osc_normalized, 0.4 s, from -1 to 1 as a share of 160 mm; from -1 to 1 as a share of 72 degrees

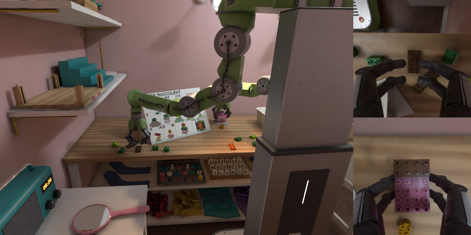R 694 18 51, 42 -1 -91, -1 -100 0, 60, tips 18 -38 146, 18 38 147, -18 38 147, -18 -38 147. L 341 582 39, 0 0 -100, 5 100 0, 22, tips 18 19 131, 18 -19 130, -18 -19 131, -18 18 131. Base. Camera -703 492 562, 93 -10 -34, -11 -99 0

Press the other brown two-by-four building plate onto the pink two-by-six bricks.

[0.001, 0.000, 0.013, 0.000, 0.000, 0.000, 0.31, 0.000, 0.000, 0.000, 0.000, 0.000, 0.000, 0.000, 0.000, 0.000, 0.000, 0.008, -0.003, 0.000, 0.000, 0.000, 0.000, 0.000, 0.000, 0.66, 0.000, 0.000, 0.000, 0.000, 0.000, 0.000, 0.000, 0.000, 0.000, 0.000, 0.000, 0.000, 0.000, 0.000, 0.000]
